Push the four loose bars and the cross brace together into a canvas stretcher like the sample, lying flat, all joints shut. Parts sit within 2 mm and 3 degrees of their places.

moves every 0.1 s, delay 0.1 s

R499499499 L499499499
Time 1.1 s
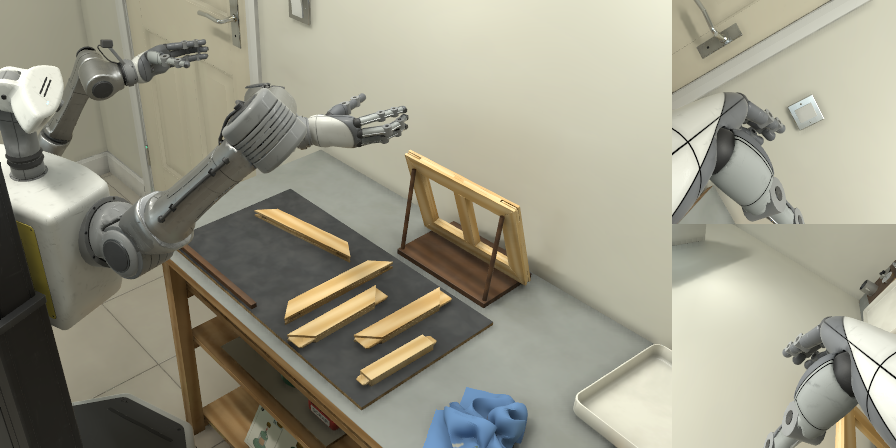C535 R521674606576484563563497422104t509490633i525612635m507613635r489613631e473646522 L413688703597486483482493402104t509510633i525388635m507387635r489387631e305761690

R499497499 L499497499
R499492499e500493503 L499493499e500494500
R499486499e500486503 L499487500e500488499
R498481499e500481503 L499481499e500483499
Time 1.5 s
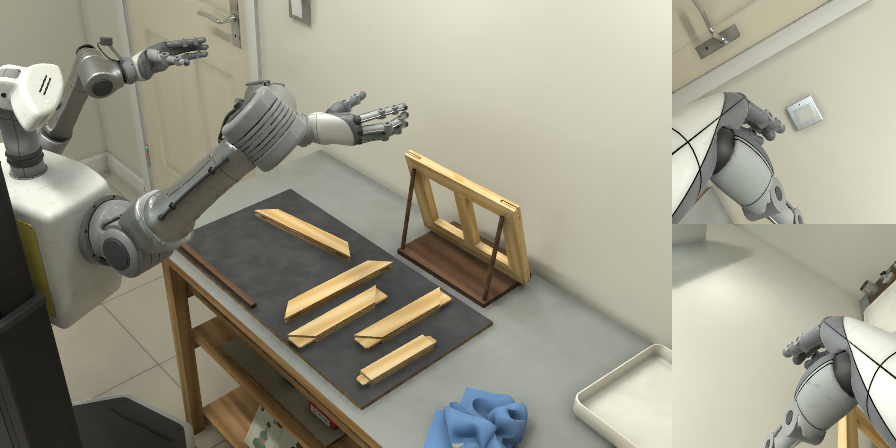C535 R521672606576484562563497422104t509490633i525612635m507613635r489613631e472645522 L413686703597486483482493402104t509510633i525388635m507387635r489387631e305760690

R498476499e500479501 L499476499e501478501
R499473499e499478500 L499473499e501475502
R499476499e499478501 L498476500e500478501
R499478499e500479502 L498479500e500481500
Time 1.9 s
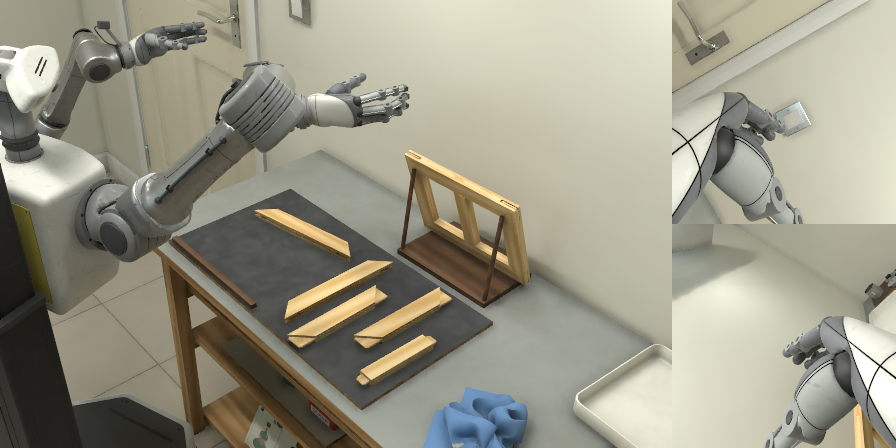C535 R521662606576484562563497422104t509490633i525612635m507613635r489613631e472636521 L413675703597486483482493402104t509510633i525388635m507387635r489387631e306751691

R499479499e500479503 L499480499e500481499
R499479499e501479503 L499479499e500480500
R499478499e500479503 L499478499e500480500
R499478499e500479503 L499478499e500480500
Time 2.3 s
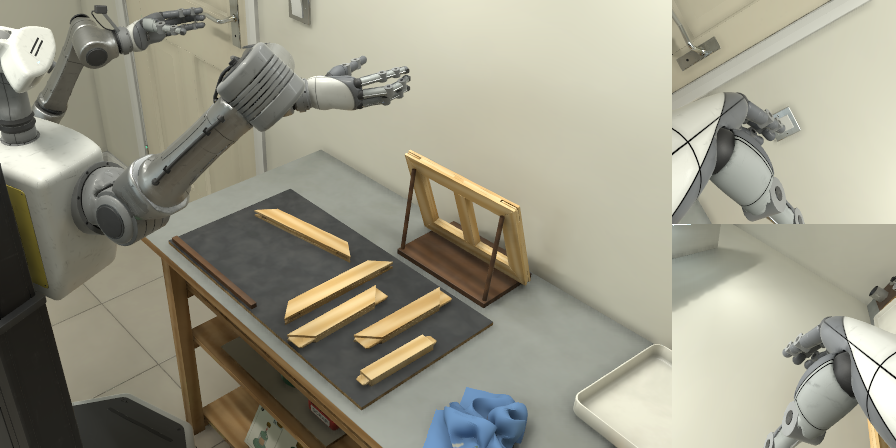C535 R521653606576484562563497422104t509490633i525612635m507613635r489613631e472627521 L412667703597486483482493402104t509510633i525388635m507387635r489387631e306742691

R498479499e500479503 L499479499e500480500
R498480499e501479503 L499480499e500481499
R499478499e500479503 L499478500e500480500
R499478499e500479503 L499478500e500480500
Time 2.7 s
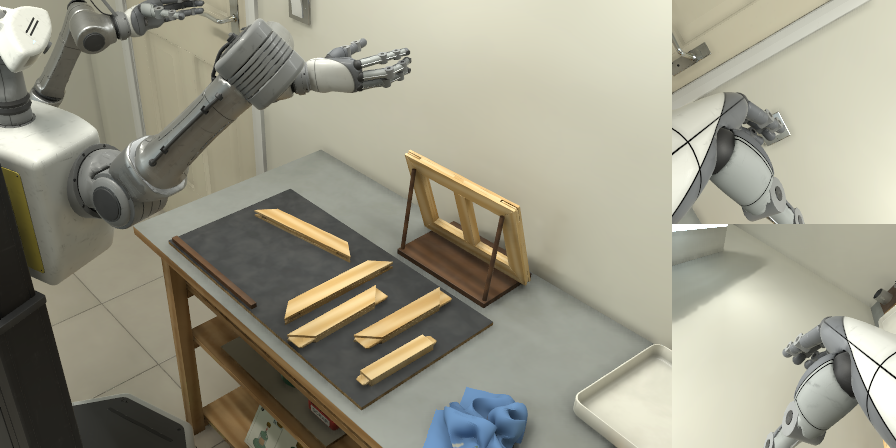C535 R521644606576484563563497422104t509490633i525612635m507613635r489613631e472618521 L413658703597486483482493402104t509510633i525388635m507387635r489387631e306733691

R499479499e500479503 L498480499e500481499
R499480499e501479503 L498481499e499482499
R499483499e501479505 L499483499e499483498
R498488499e502483506 L499488499e499488497
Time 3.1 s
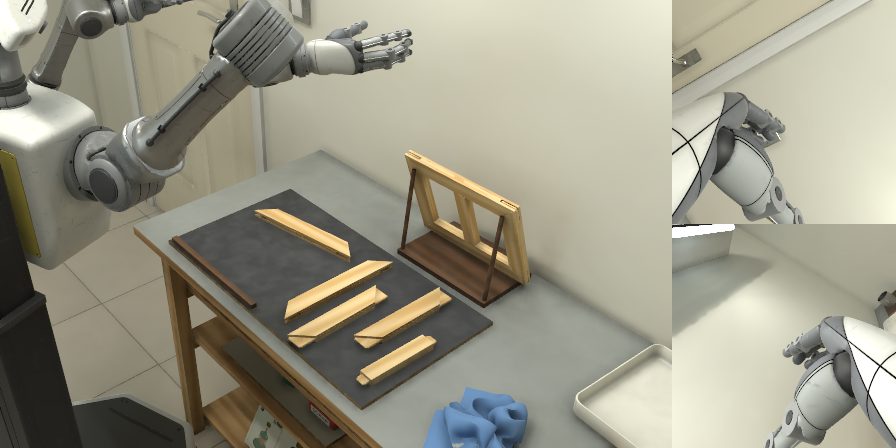C535 R521636606576484563563497422104t509490633i525612635m507613635r489613631e472609521 L412649703597486483482493402104t509510633i525388635m507387635r489387631e305724690

Re501492505 Le499495498
R499498499
hold
hold
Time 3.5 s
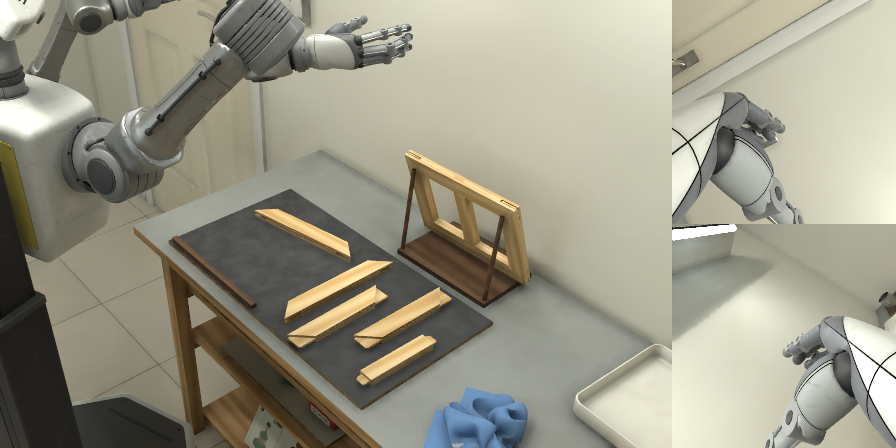C535 R521634606576484563563497422104t509490633i525612635m507613635r489613631e473605522 L413647703597486483482493402104t509510633i525388635m507387635r489387631e305721690

hold
hold
B498494495
B494483486
B490471477
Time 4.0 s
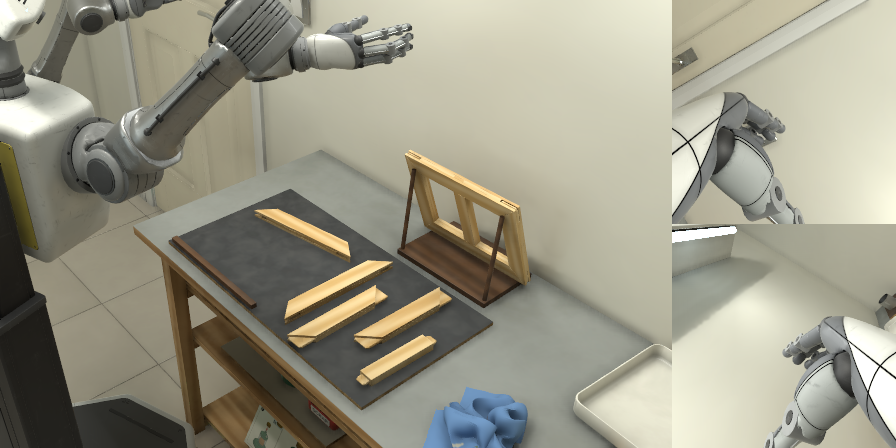C535 R522633603577484562562497422104t509490633i525612635m507613635r489613631e473605520 L414647702597485482481493402104t509510633i525388635m507387635r489387631e306721689

B487460469
B484452462
B481446457
B479442453
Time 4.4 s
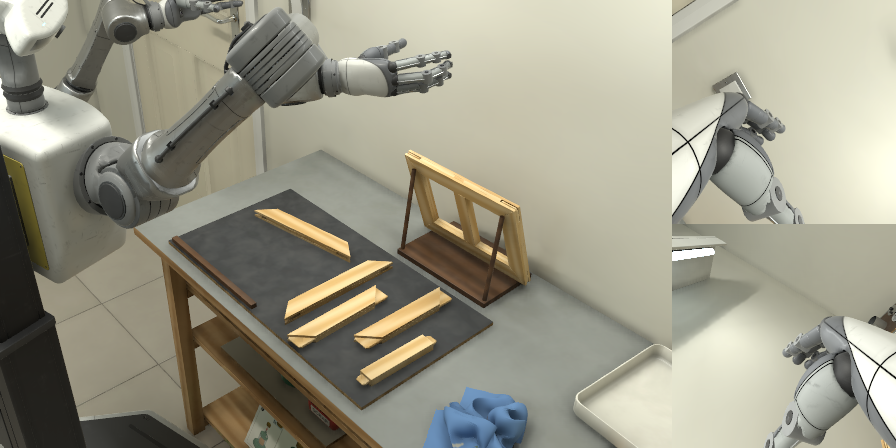C535 R539634570583484553554497416104t509490633i525612635m507613635r489613631e480605496 L442647679595486472471493405104t509510633i525388635m507387635r489387631e330720680

B478441453
B478441453
B480445456
B483451461
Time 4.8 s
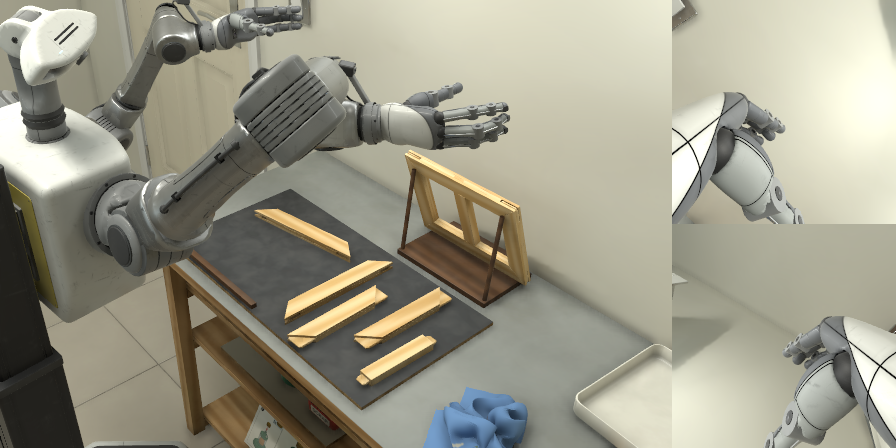C535 R556634520590484541541497409104t509490633i525612635m507613635r489613631e487605457 L475647643590486459458494410104t509510633i525388635m507387635r489387631e364721660

B486459467
B490470475
B494482485
hold
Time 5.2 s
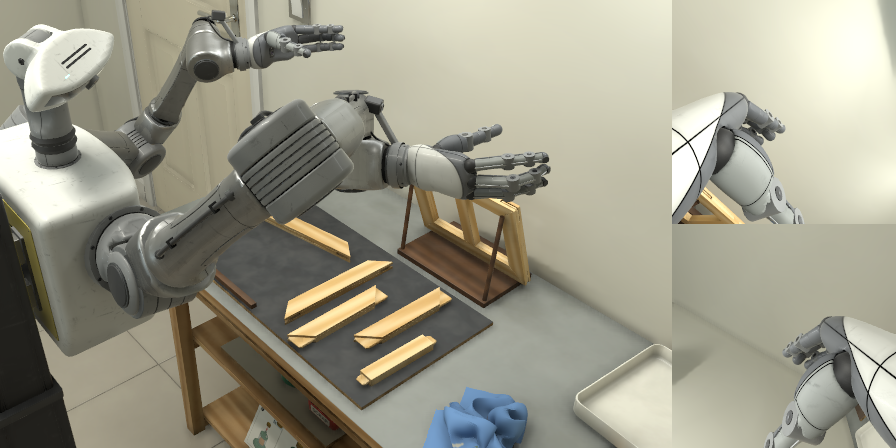C535 R563634489593484533533498406104t509490633i525612635m507613635r489613631e488605429 L493647618586486451450494414104t509510633i525388635m507387635r489387631e386721643

hold
hold
hold
hold
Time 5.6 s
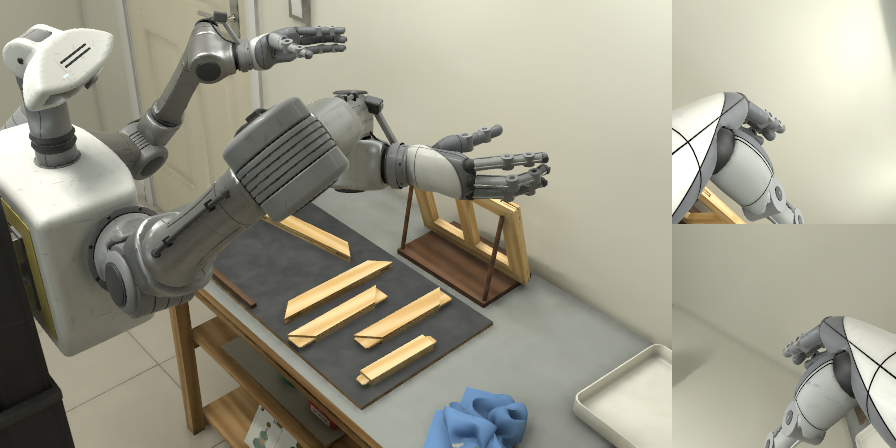C535 R562633489593484533533497406104t509490633i525612635m507613635r489613631e488605427 L493647618586485451449493414104t509510633i525388635m507387635r489387631e388721641

hold
hold
hold
hold
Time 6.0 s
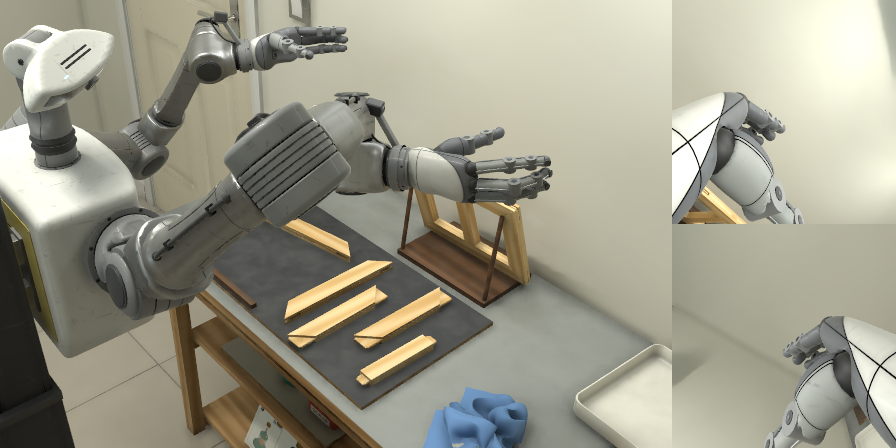C535 R563634488593484533533497405104t509490633i525612635m507613635r489613631e488605426 L494647617586486451449493414104t509510633i525388635m507387635r489387631e388721641

Li498500500m499509500r500503500
Li496500500m499532493r499526500
Li493500500m499556471r499558481
Li493500500m500552453r500563454
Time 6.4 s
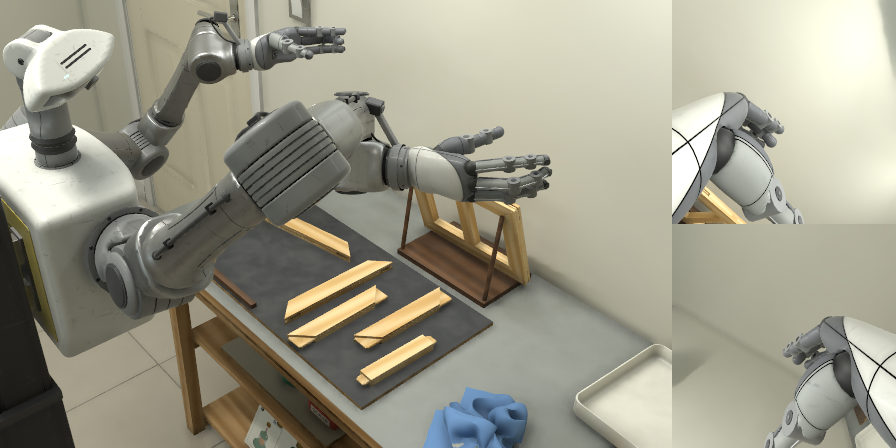C535 R563634488593484533533497405104t509490633i525612635m507613635r489613631e488605426 L494647617586486451449493414096t509510633i522387635m506409632r488403632e388721641

Lm502532454r501540446
Lr502514463
hold
Lm500500497r501501493
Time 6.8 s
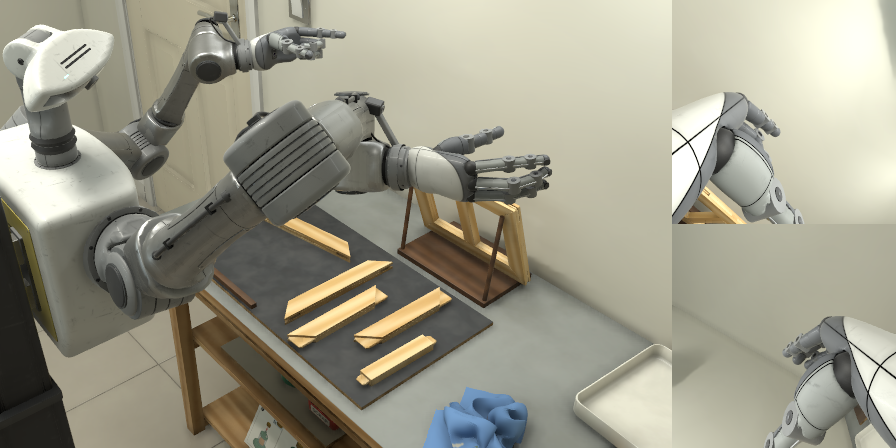C535 R563634488593484533533497405104t509490633i525612635m507613635r489613631e488605426 L494647617586486451449493414074t509510633i516388634m507453582r489457577e388721641

Lr500499495
hold
Lt500497501i500503501
L497509501502501502500t501494501i500509502
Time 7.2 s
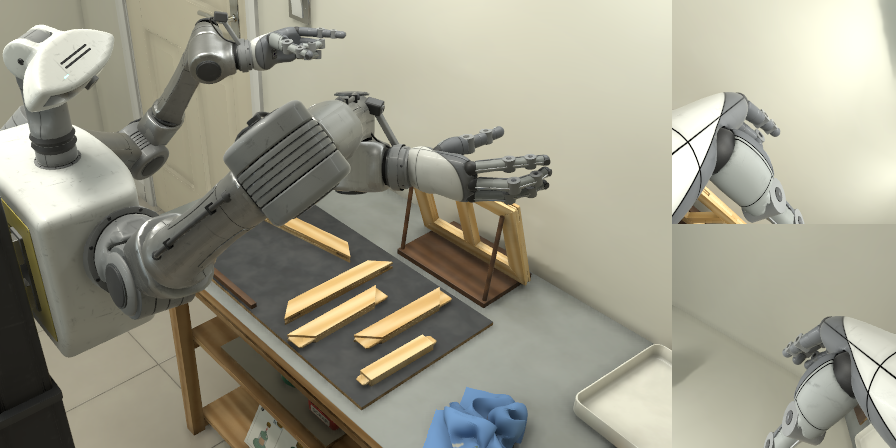C535 R563634488593484533533497405104t509490633i525612635m507613635r489613631e488605426 L494647617586486451449493414074t509510633i516388634m507453580r489456572e388721641

L496524504504502506500t501491500i500512501
L494536507506502509500t502490500i500513500
L493544509508502510500t502490500i500511500
L493547509508503511500t502490500i500510500
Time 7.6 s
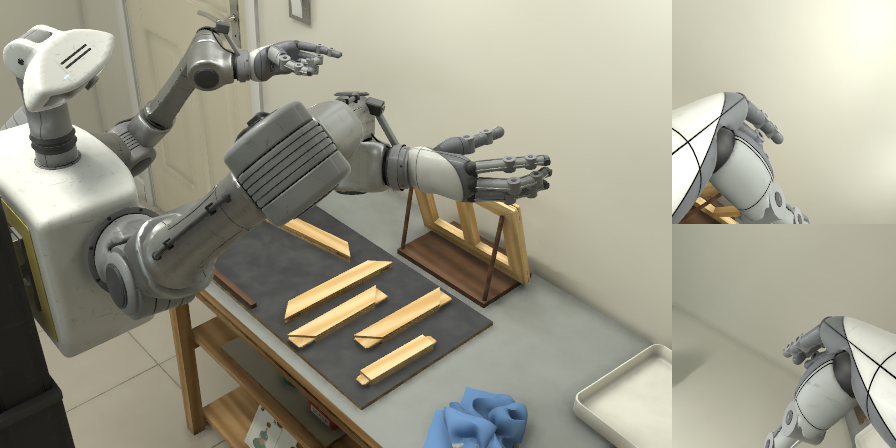C535 R563634488593484533533497406104t509490633i525612635m507613635r489613631e488605426 L492660619585498448448494415056t510499634i516402635m507453580r489456571e381721643

L493547508508503512500t502490500i500506500e471501503
L494547508509503511500t502489500i500504500
L495548508509503511500t501496500i500505500
L494548508508503511500t501496500
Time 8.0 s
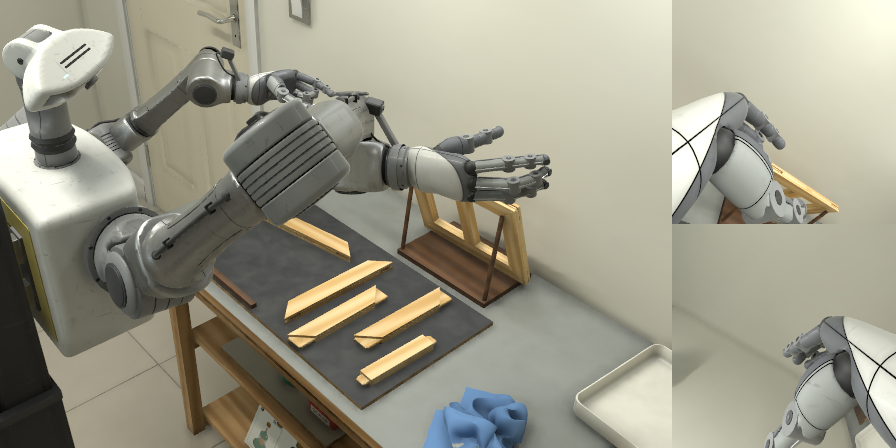C535 R563634488593484533533497406104t509490633i525612635m507613635r489613631e488605426 L490682623582519446445496416039t512487634i516410635m507453580r489456571e367722644

L494548508508503511500t500496500i500505500
L494548507509503511500t500502500i500501500
L494548507509502511500t500501500e488501499
L495548507508502510500t500496500i501506500m500500499
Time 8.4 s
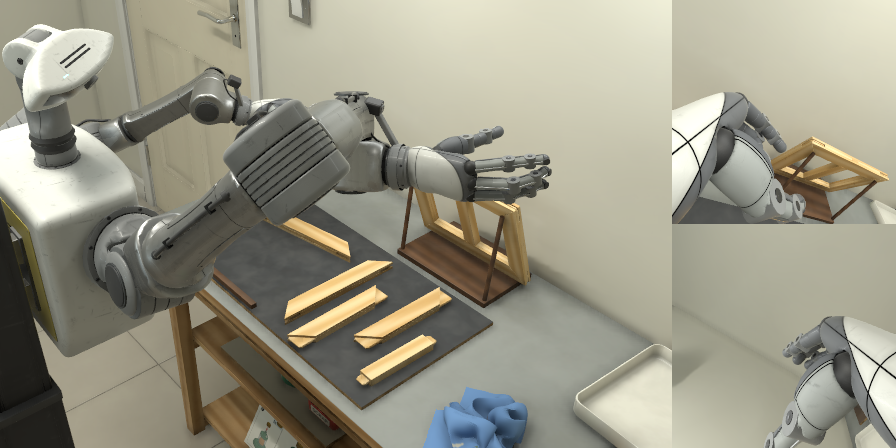C535 R562634488593484533533497406104t509490633i525612635m507613635r489613631e488605426 L487704626575538446442497418035t513485634i516415635m507453580r489456571e358721645

L495548507508502510500t500502500i500499500m500501500
L495548507509502510500t500499500i500499500
L495548507509502510500
L495548506508502510500
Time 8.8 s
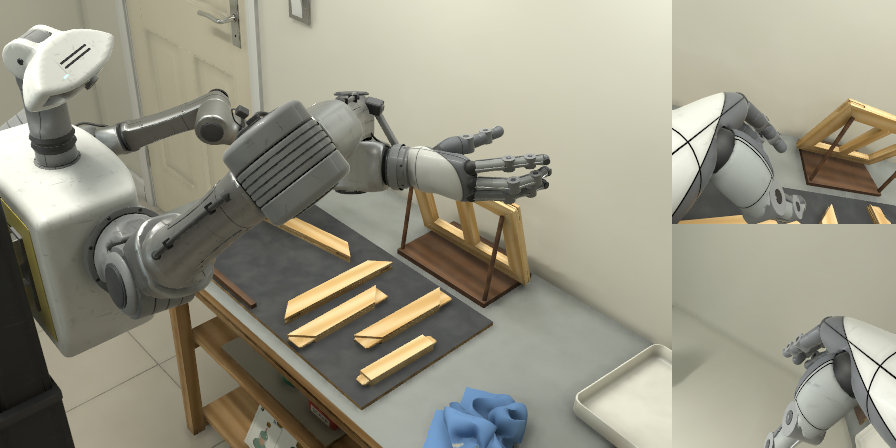C535 R562634488593484533533497406104t509490633i525612635m507613635r489613631e488605426 L485727630566556450440499420035t513485634i517415636m507454580r489456571e353722644

L495548506508502510500m500499500
L496549506509502510500e503507496
L496548506509502509500
L496542505507501508500
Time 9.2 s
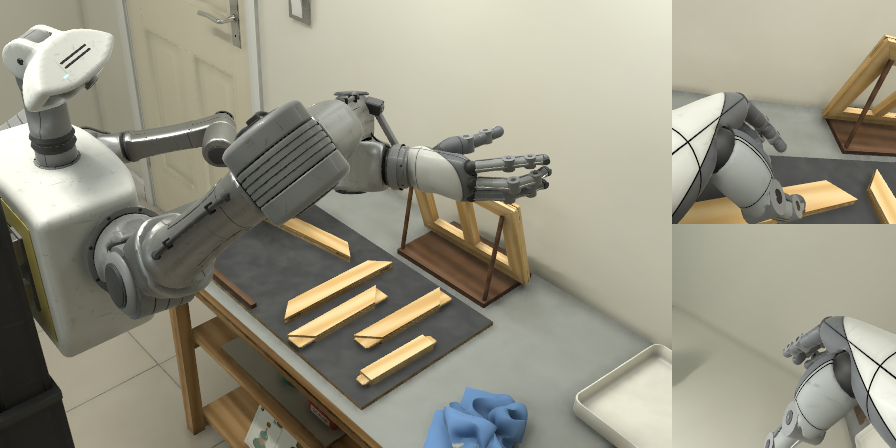C535 R562634488593484533533497405104t509490633i525612635m507613635r489613631e488605426 L483749633555570455437500422035t513485634i517415636m507453580r489456571e353724643

L497532504506501506500
L498519502504500504500
hold
hold
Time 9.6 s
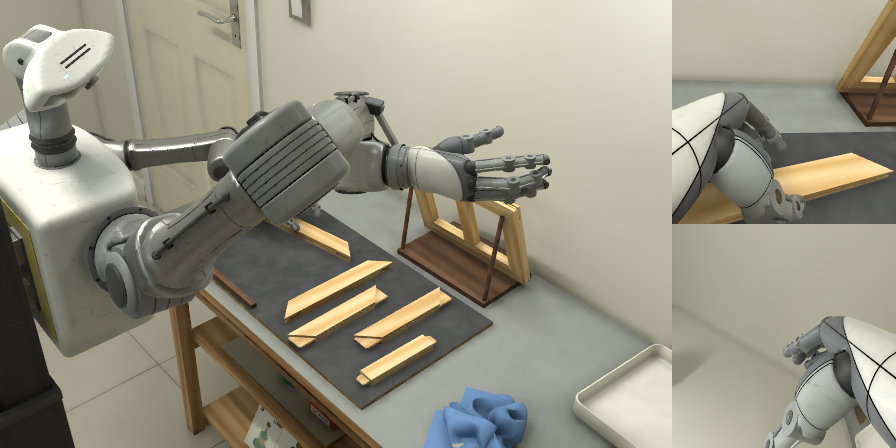C535 R563634488593484533533497405104t509490633i525612635m507613635r489613631e488605426 L482762635549577460437500423035t513485634i517415636m507453580r489456571e354726642

hold
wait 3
L499498499
hold
hold
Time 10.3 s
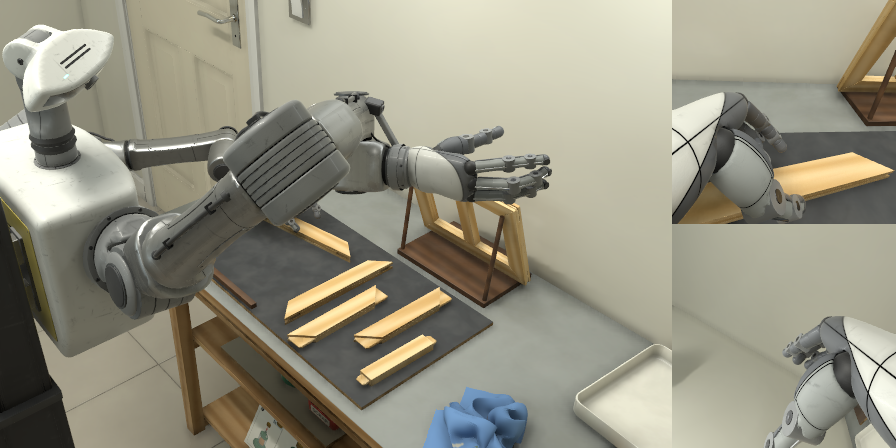C535 R563634488593484533533497405104t509490633i525612635m507613635r489613631e488605426 L482762635549578460437500422035t513485634i517415636m507453580r489456571e354726642

L499505498
L499510498
L499512498
L500512499
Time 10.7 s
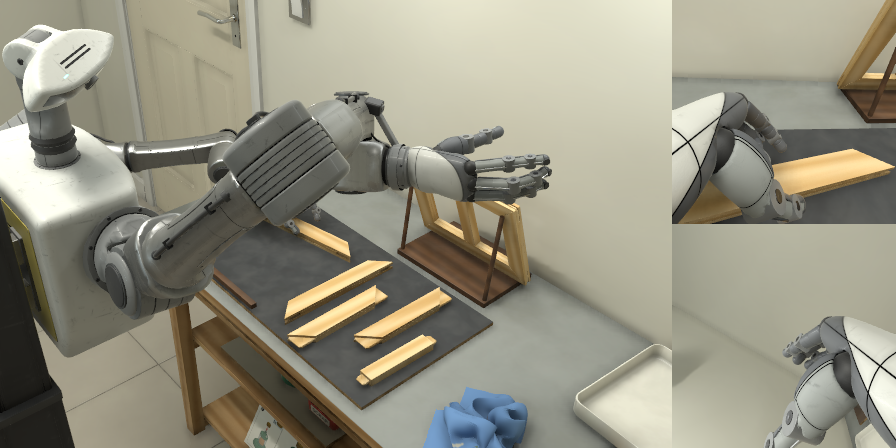C535 R562634488593484533533497405104t509490633i525612635m507613635r489613631e488605426 L482764634549578460437500422035t513485634i517415636m507453580r489456571e354727641

L500510499
L499507499
L499505500
L499506500
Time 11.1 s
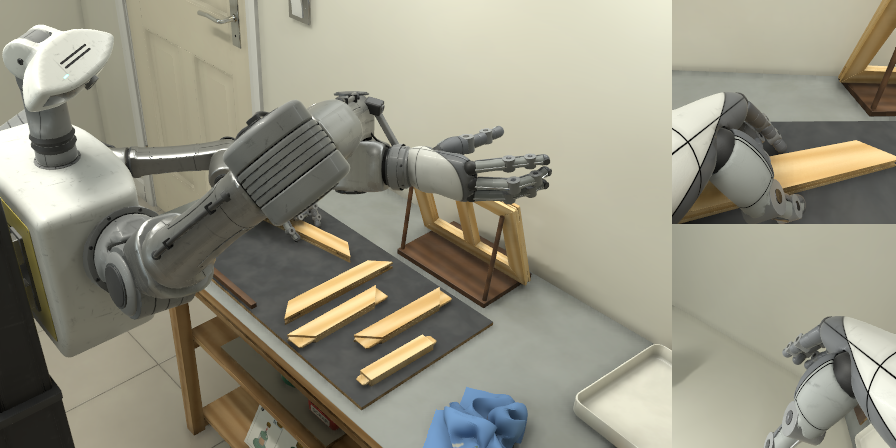C535 R562634488593484533533497405104t509490633i525612635m507613635r489613631e488605426 L482768634549578460437500422035t513485634i517415636m507453580r489456571e354729640

hold
Lt500499500
hold
Lr500500501
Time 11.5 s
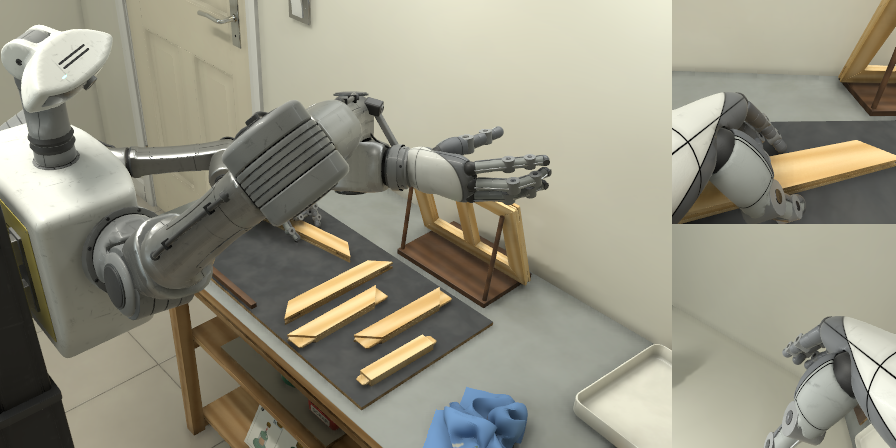C535 R562634488593484533533497405104t509490633i525612635m507613635r489613631e488605427 L482768634549578461437500422035t513485634i517415636m507453580r489456571e354729640

Li500502500
L498502500t501496500i500505500
L498498499500500500500
Li500505500
L499498500t501497500i500505500
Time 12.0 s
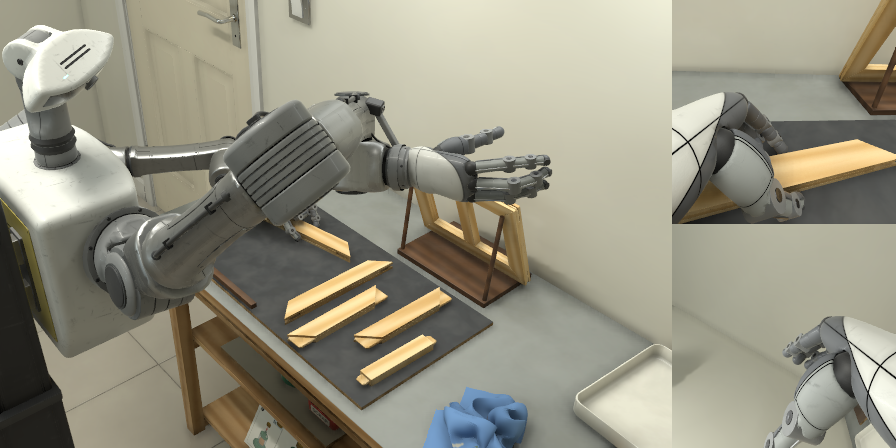C535 R563634488593484533533497405104t509490633i525612635m507613635r489613631e488605427 L482768634548578461437500422030t513482634i517419636m507453580r489456572e354729640

Li500505500
Lt501497500i500505500
Lt501496500i500505500
Li500506500
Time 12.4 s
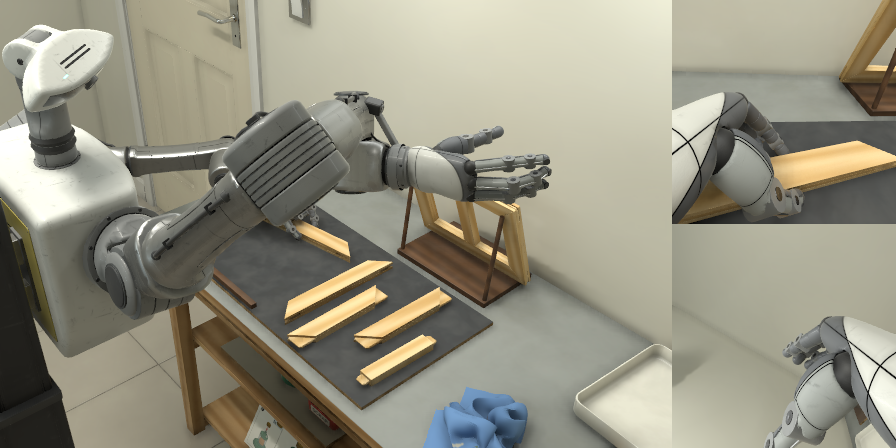C535 R562634488593484533533497405104t509490633i525612635m507613635r489613631e488605426 L482768634549578461437500422024t514479634i517424636m507453580r489456572e354728640

Li500505499
Lt501487498i502514496m500500497r500500497
Lt502477495i503522493
L499498499t502473493i503524492m500500496r500500497
L499494499t502472493i503524492m500500497r500500497
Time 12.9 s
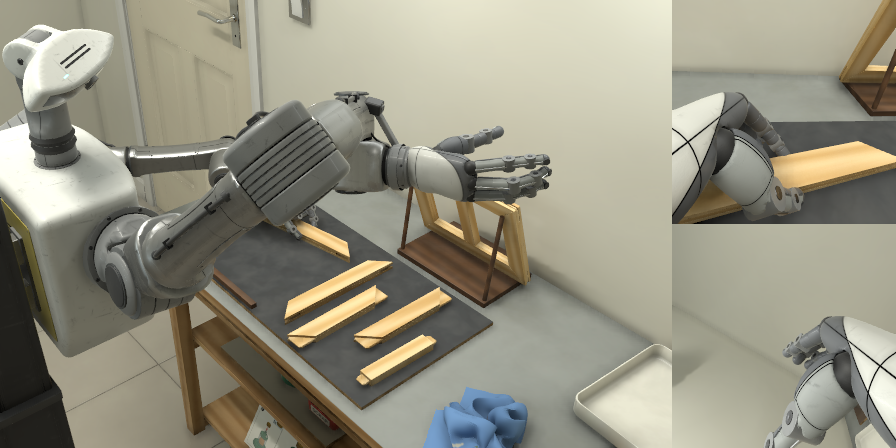C535 R562634488593484533533497405104t509490633i525612635m507613635r489613631e488605426 L482768634549578461437500422022t514478634i517427635m507453578r489456569e354728640

L500489500t502473493i503525492m500500497r500500497
L500485500t502473493m500500497r500500497
L497482498t502473493m500500497r500500497
L488481491500502500500t502473493m500500497r500499497e490495502
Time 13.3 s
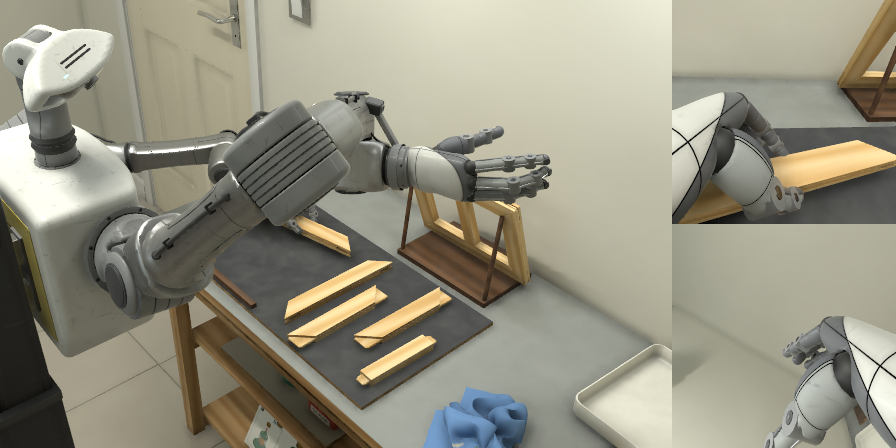C535 R563634488593484533533497405104t509490633i525612635m507613635r489613631e488605426 L482763634549578461437500422021t514477634i516427635m507452574r489456566e354727641

L477481482500504500500t502473493m500500497r500499497
L466483474499505500500t502473493m500500497r500499497
L460486469499505500500t502473493m500500497
L457492466500506500500t502473493m500499497r500499498
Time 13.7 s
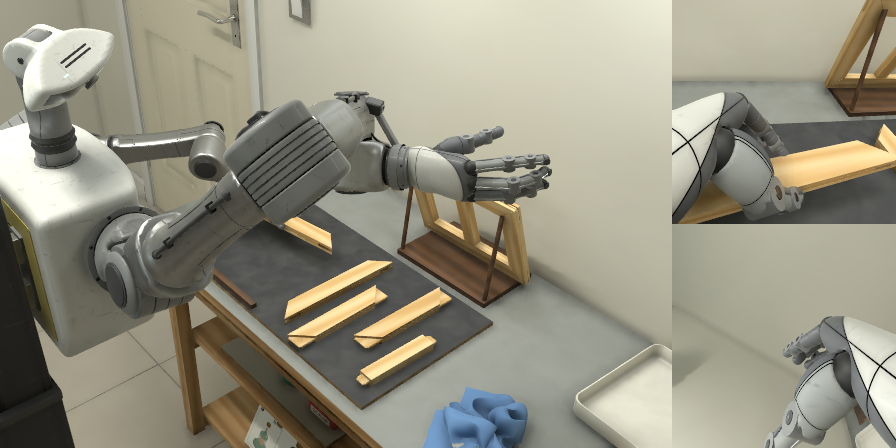C535 R562634488593484533533497406104t509490633i525612635m507613635r489613631e488605426 L471756626547578458433500426021t514477634i516427635m507452570r489455562e346724642

L456498466500507500500t502473493
L457505467499507500500t502473493r500498499
L459510468499506500500t501473493
L466512473499505500500t501473493
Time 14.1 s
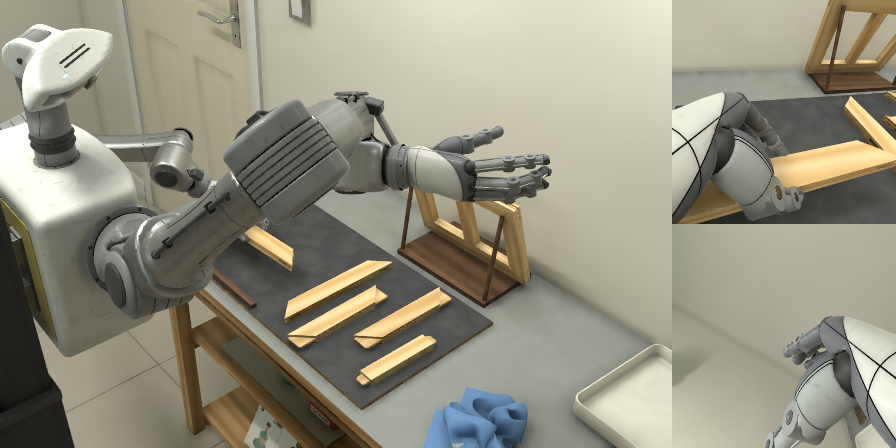C535 R562634488593484533533497406104t509490633i525612635m507613635r489613631e488605426 L452756611543578454427501432022t514477634i516427635m507451568r489454560e329719639

L475512480499504500500t501473493
L486508490t501473493
Lt501473493
L499500499t501473493
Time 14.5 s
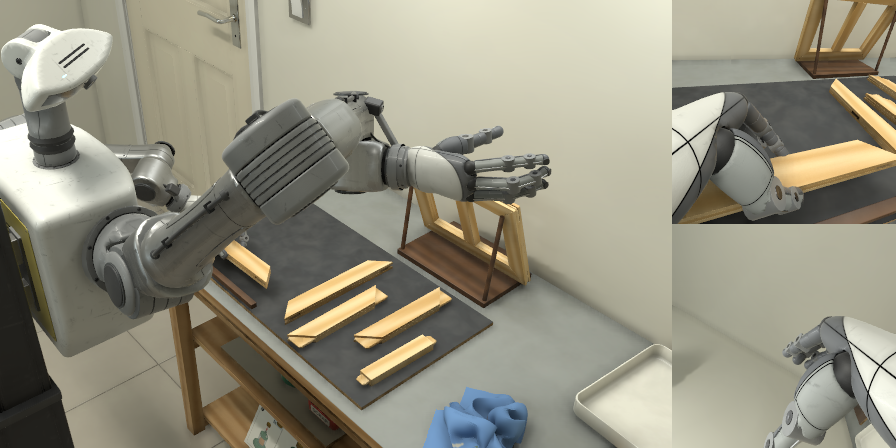C535 R562634488593484533533497405104t509490633i525612635m507613635r489613631e488605427 L444760604541577452424500435022t514477634i516427635m507451568r489453560e320718635

Lt501473493
Lt501473492
Lt501473492
L500502500t501473493
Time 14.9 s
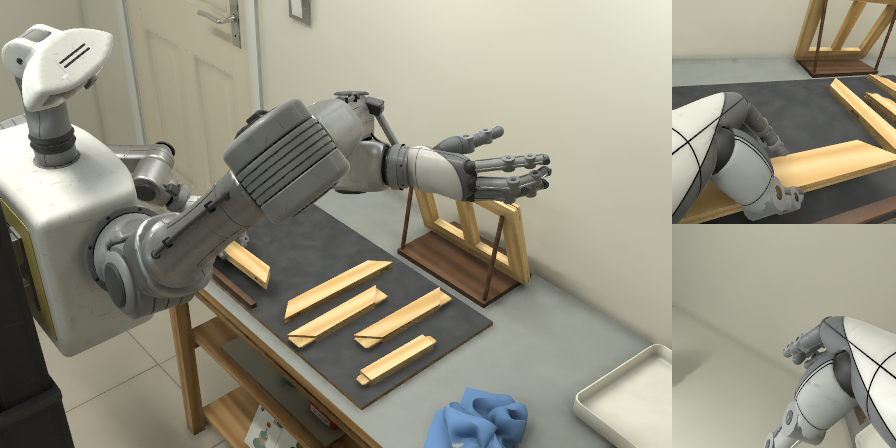C535 R562634488593484533533497405104t509490633i525612635m507613635r489613631e488605427 L444760604541577452424500435022t514477634i516427635m507451568r489453560e320718636

L501507501500501500500t501474493
L501511501t500474493
L500512501t500474493
L499512500501500500500t500474493
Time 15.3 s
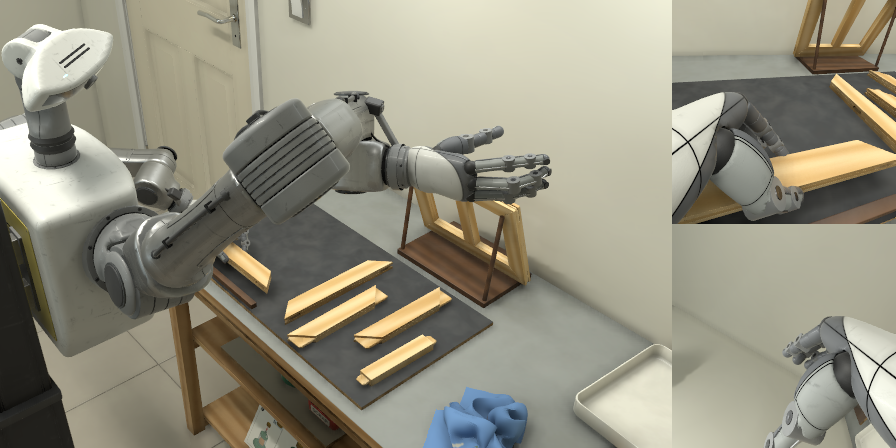C535 R562634488593484533533497406104t509490633i525612635m507613635r489613631e488605427 L444764604541577451423500436022t514477634i516427635m507451568r489453560e320719635

L499509499t500474493
L499506500t500474492
L499502500t500474492
Lt500474493
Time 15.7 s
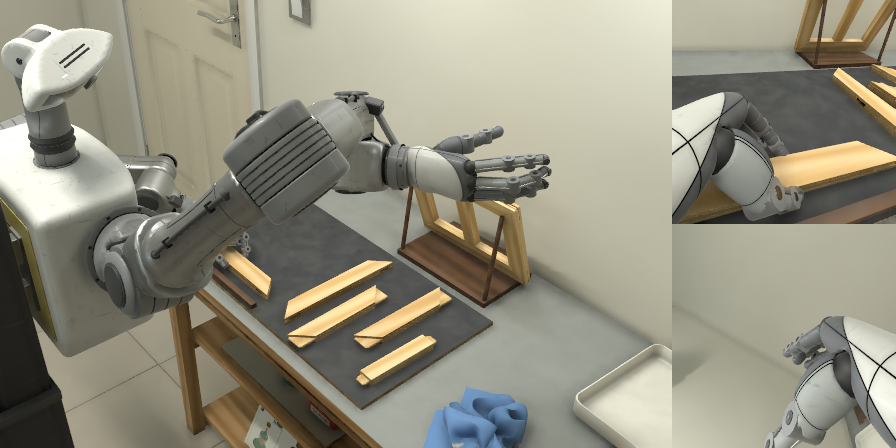C535 R562634488593484533533497405104t509490633i525612635m507613635r489613631e488605427 L444768604541578452423500436022t514477634i516427635m507451568r489453560e320721634

Lt500474493
Lt500474493i505526491
Lt499487498i502513497
Lt500500499i499500500
Lt500501500i499500500
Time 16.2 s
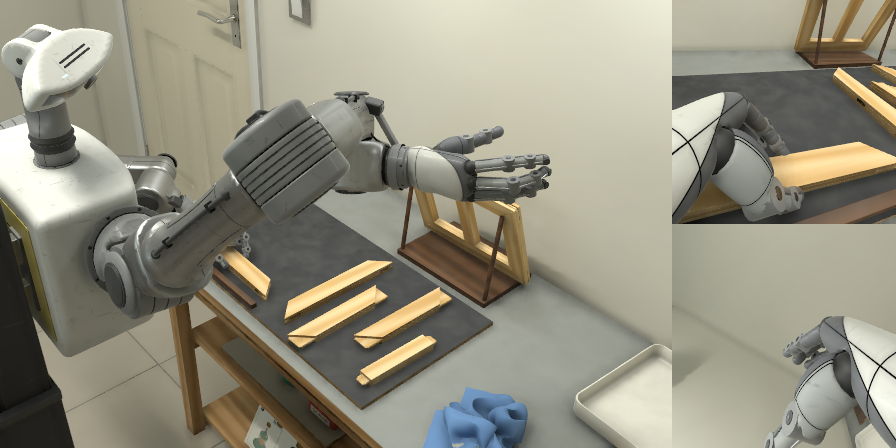C535 R562634488593484533533497405104t509490633i525612635m507613635r489613631e488605427 L444768604541578452423500436022t514477634i517427636m507451568r489453560e320721634

Li500499500
L500499500498500503500t500500501
L500497500494500507500t500501500i500499500e510496508
L501496500492500510500t500504500i500495500m500500501
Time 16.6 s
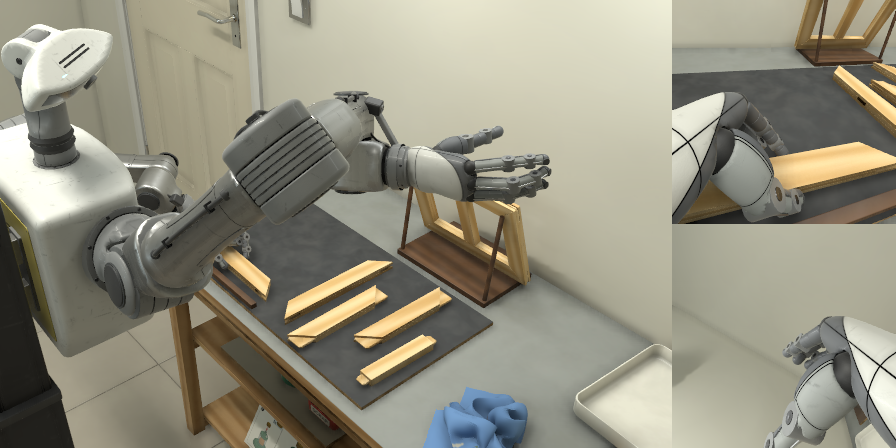C535 R562634488593484533533497405104t509490633i525612635m507613635r489613631e488605427 L444768604538578450423496436025t514479634i516425636m507451568r489453560e321720635

L501496501492500511500t499507499i500489499m500501506r500502505
L498497498493500508500t499506500m500502508
L491498492t500502500i500494500m500502508r500501506
L486499489m500500506r500501506
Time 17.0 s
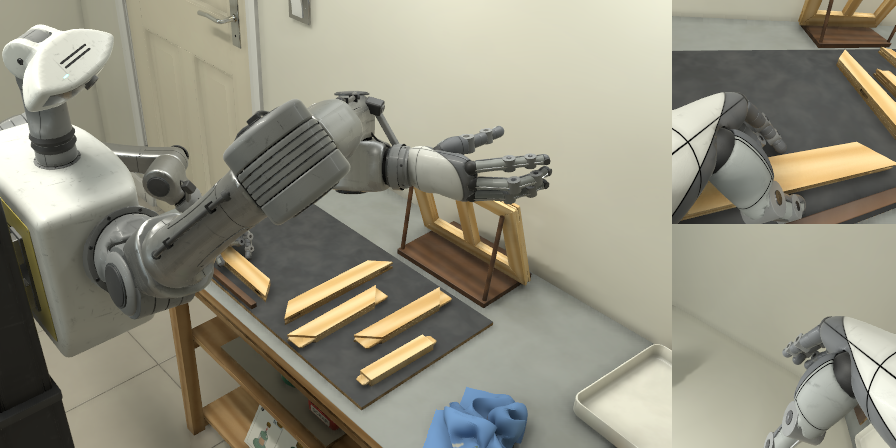C535 R563634489593484533533497405104t509490633i525612635m507613635r489613631e488605427 L443766604528576442425479437036t513486634i516414635m507453574r489455564e326717639

L485499488t500498500m500500504r500501505
L488499490500499500500i500501500m500499503r500502505
L491500492r500501503
L494500495i500502500r500501503
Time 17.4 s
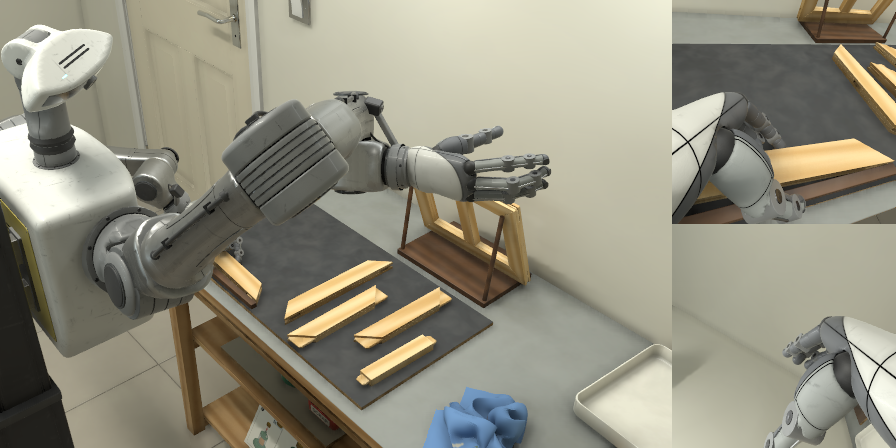C535 R562634488593484533533497405104t509490633i525612635m507613635r489613631e488605426 L438766599529576442426480436035t513484634i516413636m507453579r489457571e321717637

Lr500500502
hold
Li501504499
Lr500499500
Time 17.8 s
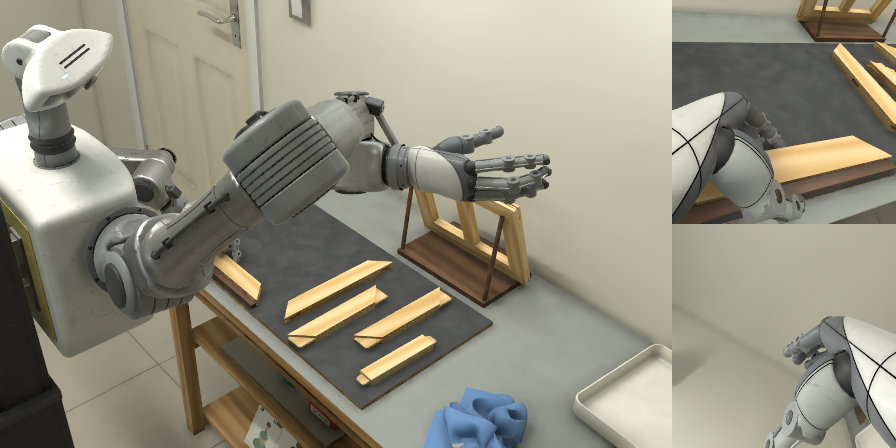C535 R562634488593484533533497405104t509490633i525612635m507613635r489613631e488605427 L437766599529576442426480436035t513484634i516413635m507453580r489457573e320716637

Rm500499500
Ri497500500m499484499r500491501 Li500504500
Ri494500500m498457486r499460495 Lr500499500
Ri493500499m499441461r500434467
Ri494500499m501453449r500443446 Li500505500
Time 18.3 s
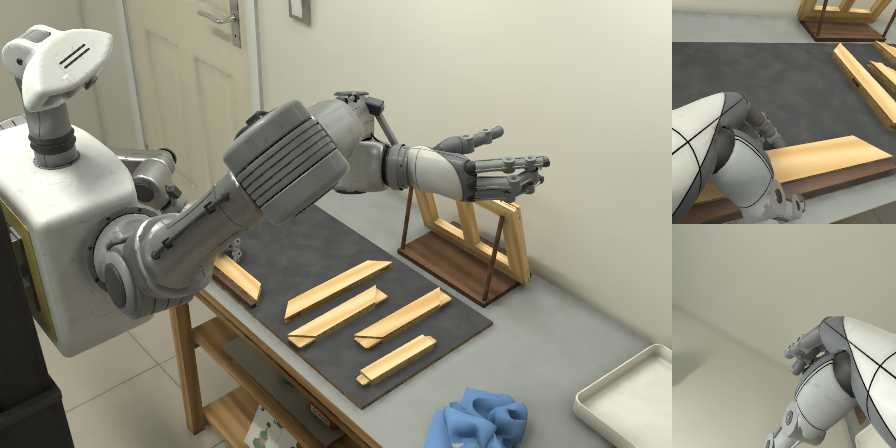C535 R562634488593484533533497405091t509490633i521612635m505582628r488587630e488605427 L437766599529576442426480436035t513484634i516413635m507453580r489456572e320716637

Rm502478460r502471451
Rm501495481r501494473
Rr501501490
Rr500501495 Li500505500
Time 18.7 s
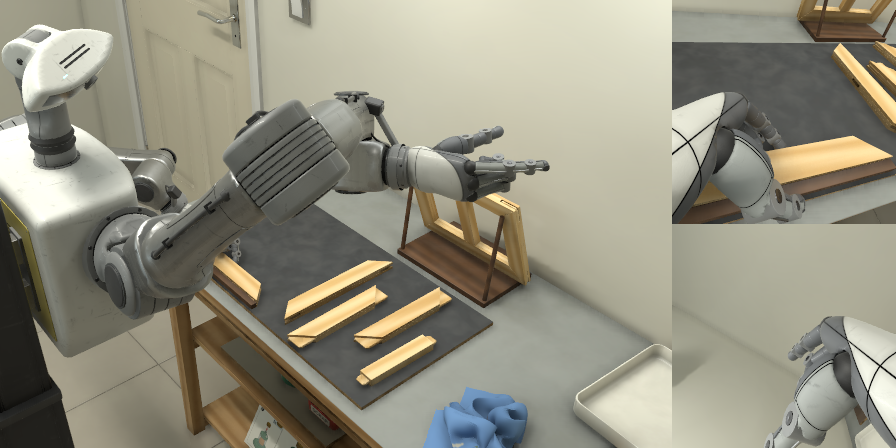C535 R562634488593484533533497405074t509490633i516612634m507547581r489542576e488605427 L437766599529576442426480436035t513484634i516414635m507453580r489456572e320716637

Rr500501497
R499500499
R499503498500500502500 Lr500500499
R500508497501500505500 L499500498i501505500
R501515496502500507500
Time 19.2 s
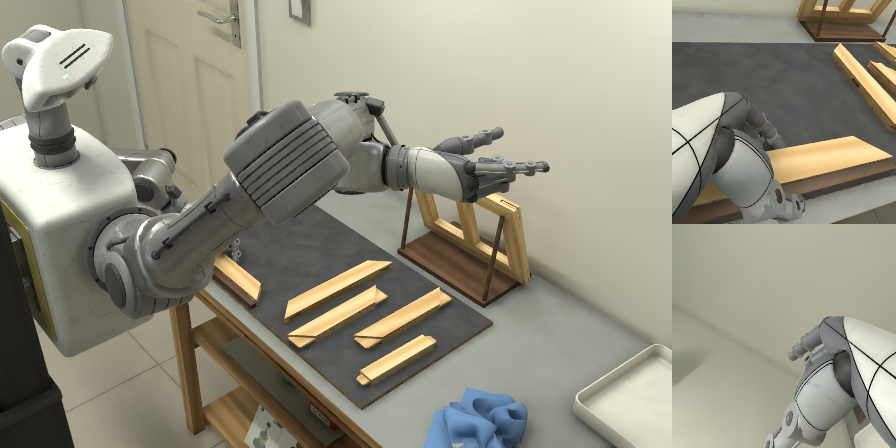C535 R563634488593485533533498405073t509490633i516612634m506547581r489544572e488605426 L437766599529576442426480436035t513484634i516414636m507453580r489456572e320716637

R502522495502500510500e503504497
R501529495502500514500e503505495 Lr500501500
R499535495504499518500e503508492
R497542496505498521500e504510490
